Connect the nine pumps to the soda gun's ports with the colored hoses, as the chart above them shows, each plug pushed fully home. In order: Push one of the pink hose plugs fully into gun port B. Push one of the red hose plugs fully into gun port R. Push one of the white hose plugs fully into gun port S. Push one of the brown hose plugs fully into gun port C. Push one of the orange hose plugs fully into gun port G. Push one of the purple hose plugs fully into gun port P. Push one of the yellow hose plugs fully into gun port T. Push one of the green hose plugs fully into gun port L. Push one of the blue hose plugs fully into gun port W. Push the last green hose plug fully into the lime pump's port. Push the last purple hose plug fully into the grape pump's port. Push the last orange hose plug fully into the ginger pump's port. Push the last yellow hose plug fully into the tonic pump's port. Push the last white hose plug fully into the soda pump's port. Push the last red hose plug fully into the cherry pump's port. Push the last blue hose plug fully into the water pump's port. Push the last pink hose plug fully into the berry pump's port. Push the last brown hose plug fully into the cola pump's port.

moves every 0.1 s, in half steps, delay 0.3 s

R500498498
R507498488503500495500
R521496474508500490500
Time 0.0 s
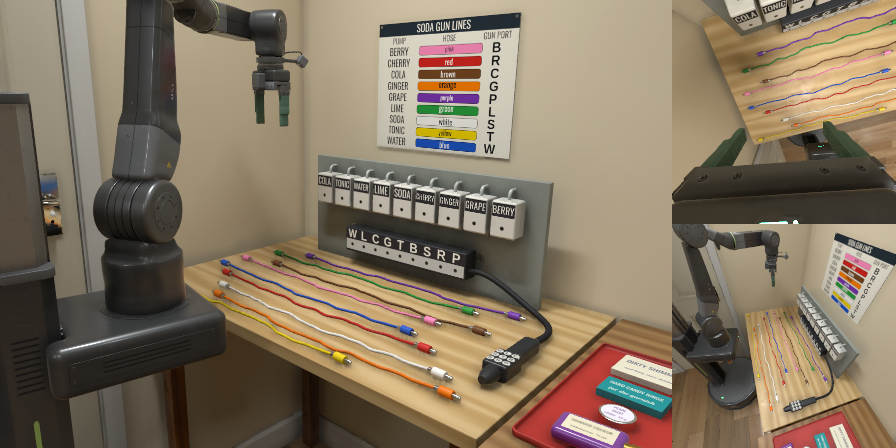C514 R460524605500600500558500418110e418450524

R534492455512500483500
R547490441517500477500
R555488431520500472500
R559488428522500470500
R559486428522500470500
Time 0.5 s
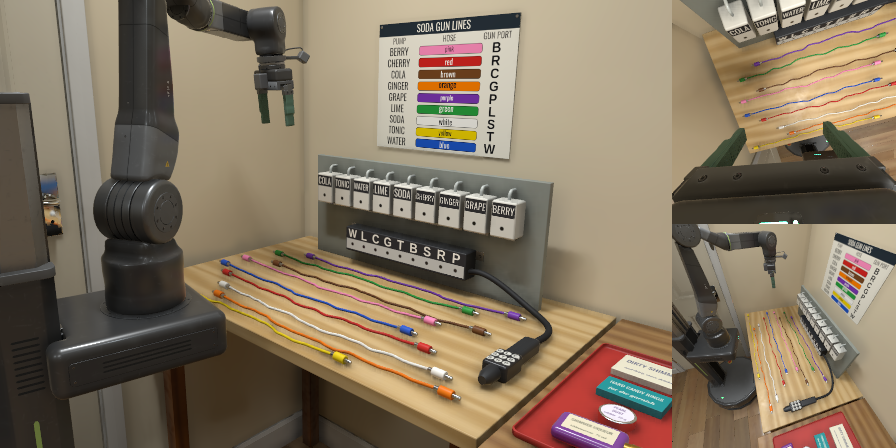C514 R467523597512599508558500418110e415448513

R559486428522500470500
R559486428521500468500
R559486428521500468500
R557486431522500470500
R554486435520500472500
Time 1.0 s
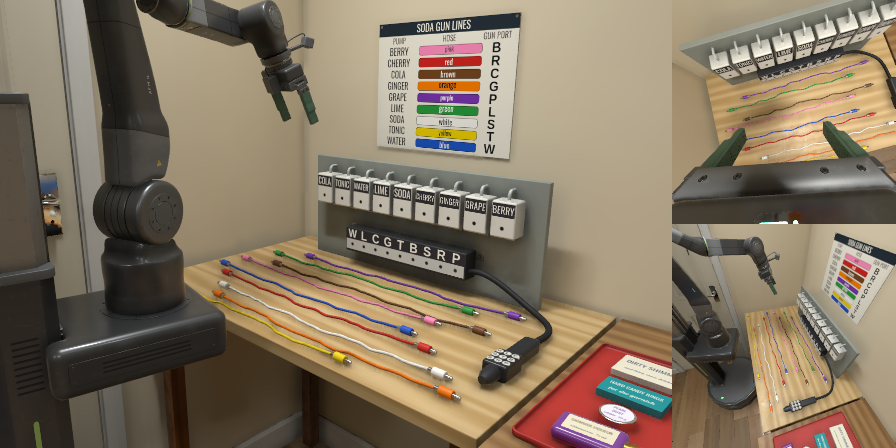C514 R483519577538588527558500418110e405448491

R543488448515502478500
R530492464510502483500
R520496479506500490500
hold
hold
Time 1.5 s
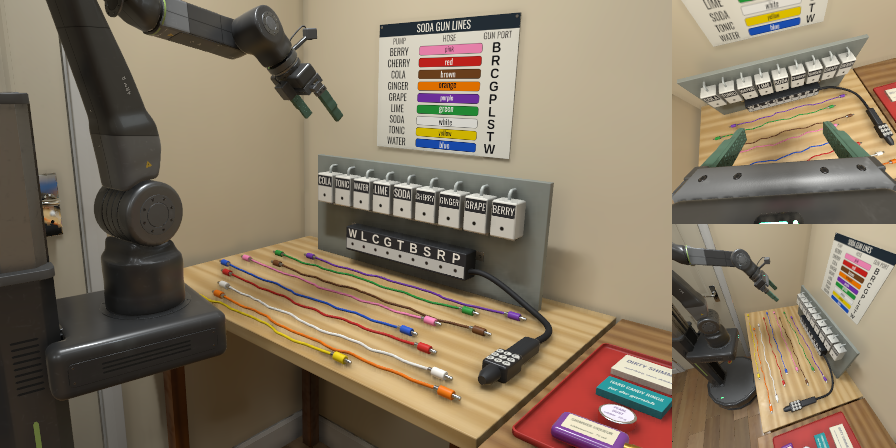C514 R495516562557572540558500418110e394450481

hold
hold
B500498501
B498490510
B494475525
B492460539
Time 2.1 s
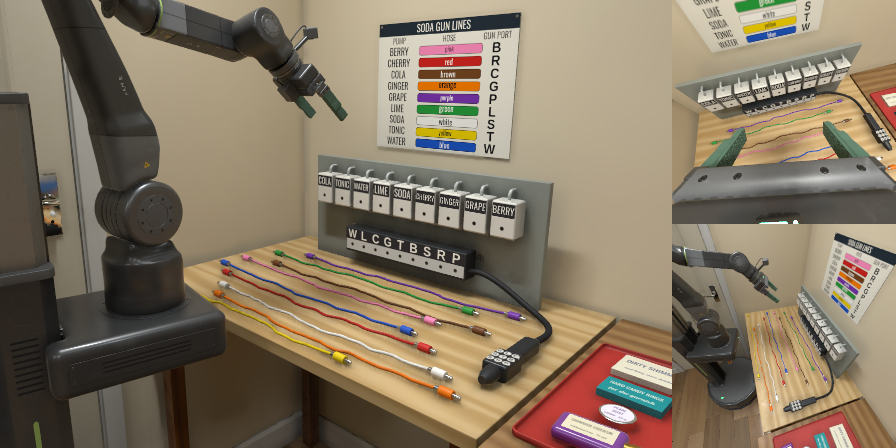C514 R496516561558571541558500418110e394450481

B491452546
B491453546
B492462538
B495477524
hold
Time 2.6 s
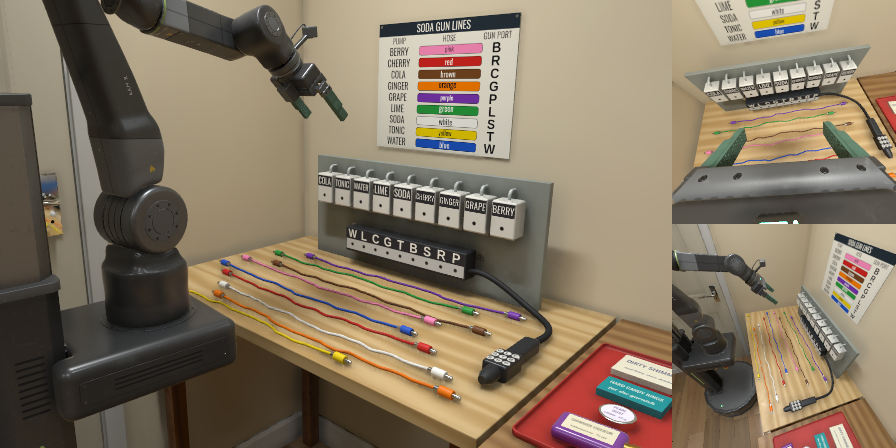C514 R495516555551571548568500427110e404450462

hold
hold
hold
hold
hold
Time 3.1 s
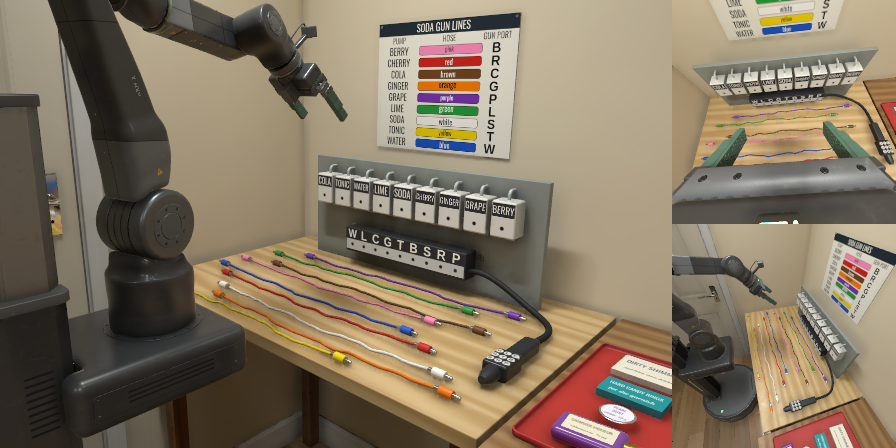C514 R494516554549571550572500430110e407450457

hold
hold
R500504500
R500512500e500512500
R500524500e500526500
R500534500e500538500
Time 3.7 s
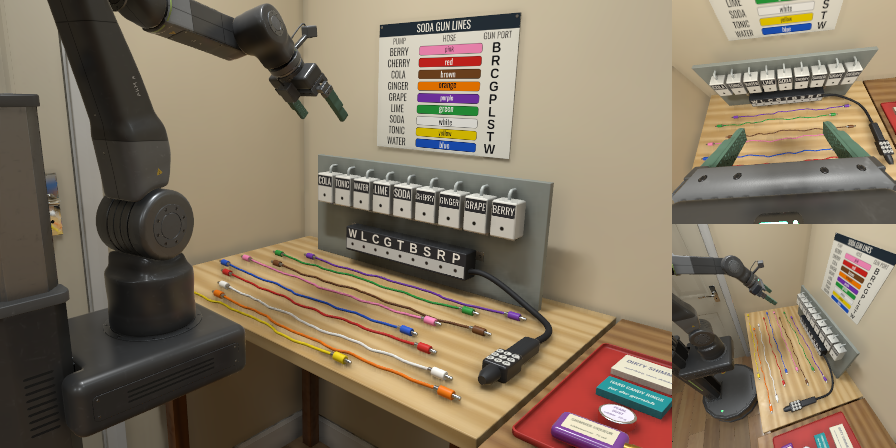C514 R494516554549571550571500430110e407450457

R500542500e500542500
R500550502e500542502
R500552502e503542503
R500548500e500542502
R500542498e500542500
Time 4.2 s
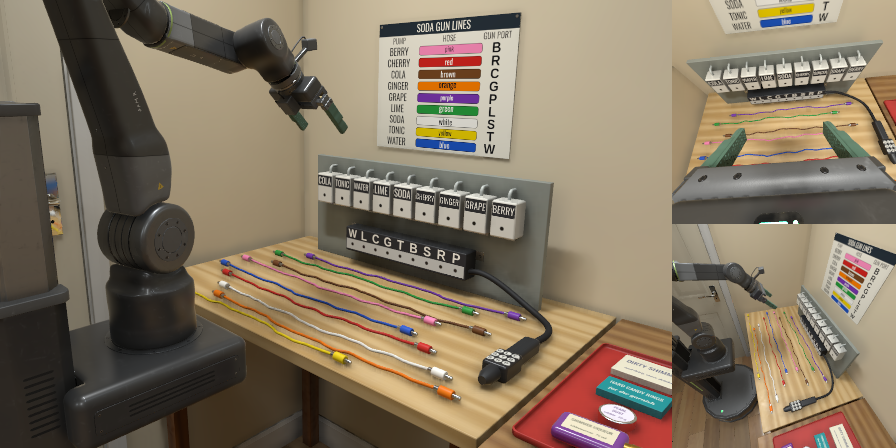C514 R494525554549571550571500430110e407460457

R500540500e500540500
R500540500e500540500
R500540500e500540500
R500538500e500540500
R500540500e500540500
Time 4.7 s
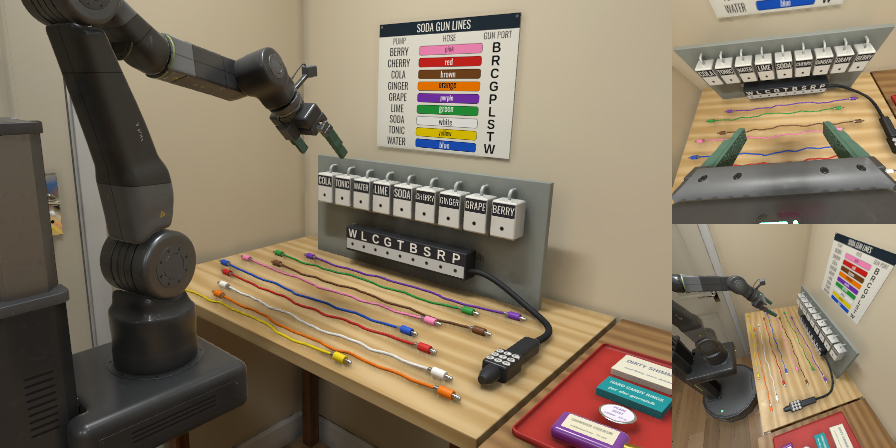C514 R494537554549571550571500430110e408471457

R500540500e500540500
R500540500e500540500
R500538500e500540500
R500538500e500540500
R500538502e500540500
